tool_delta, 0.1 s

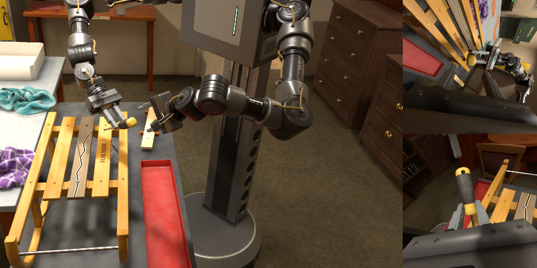R -215 690 1106, 63 52 -58, -68 1 -73, 26. L -114 611 1022, -64 57 52, -42 -82 39, 60. Base. Camera 1744, 5 54 84, 100 -8 0

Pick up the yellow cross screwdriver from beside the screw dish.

R506501507503501497474 L500500509500498498500 B500500500
